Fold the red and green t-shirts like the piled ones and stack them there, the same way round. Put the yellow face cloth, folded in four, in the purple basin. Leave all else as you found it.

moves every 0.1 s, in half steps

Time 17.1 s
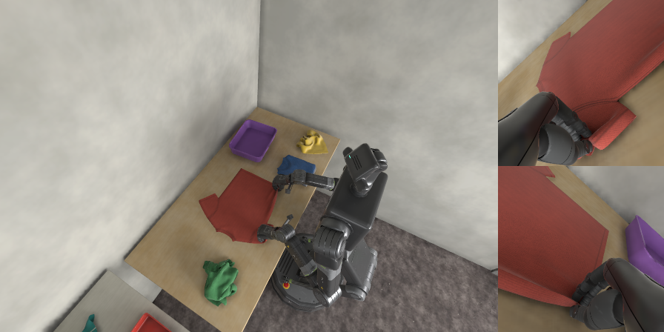C553 R553839463499600501415499552002t515538626i521556626m504554626r487548622l473549609e651811449 L530839388500600500585500448000t515463625i521449626m504450626r487453622l472451609e593808311

R500506500t500504499i500494500m500499500 Lt504465484i498518492m501508495
Ri500493499 Lt505463482i498520491m501509495
Ri500492498
Rt501517494i500492497m500495498
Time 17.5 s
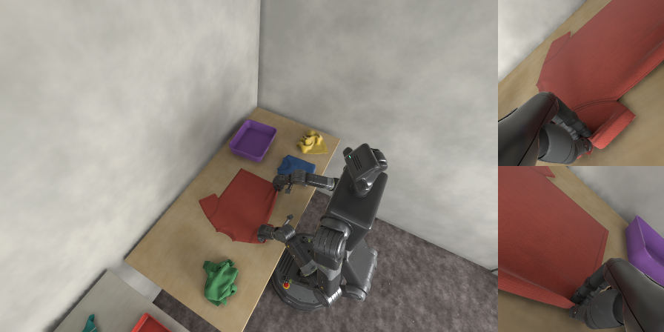C553 R553839463499600500415499552002t515536626i521552626m504554626r487548622l473549609e650811449 L531839388500600500585500448000t514461625i522448626m504449626r488453622l472451609e593808311

Rt503530488i499486494m500492496
Rt504539481i498481491m501489495
Ri498481491
hold
hold
hold
hold
hold
hold
L500506500
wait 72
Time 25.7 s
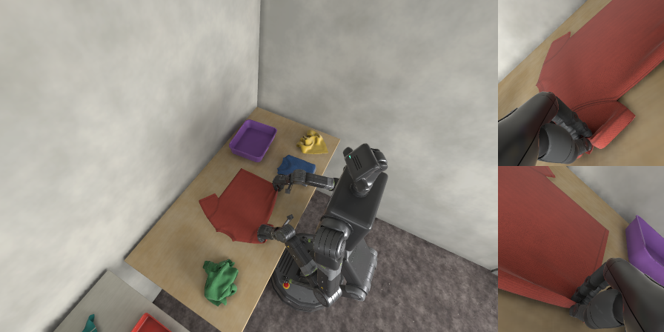C553 R553839463499600500415499552000t516539626i521554626m505553626r488548622l473549609e650811449 L531839388500600500585500448000t514461625i522448626m504449626r488453622l472451609e593808311

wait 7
R502506502
hold
hold
R498498502496500494500 L494486502496500494500
R496492504494500488500 L490466506494500490500
R492486506494500488500 L482454510494498488500e444514528
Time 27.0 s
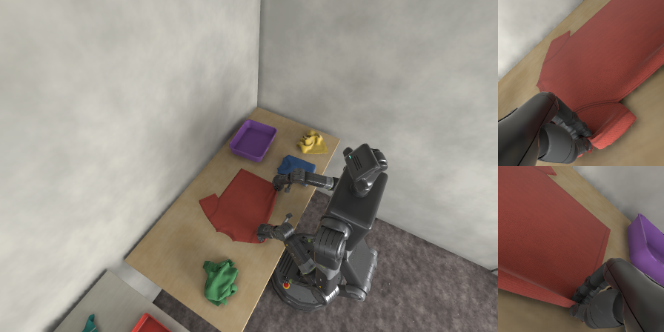C553 R553838463503600498415504552000t516539626i521554626m505553626r488548622l473549609e648811450 L530836388503600498585496448000t514461625i522448626m504449626r488453622l472451609e590810314

R490482506494500488500 L480456512494498488500e426510524
R490484504494498488500 L476458514494500490500e428510534
R490484506494498490500 L474460516494502490500e438508548
R488484508494500490500 L470462518494500490500e440506552
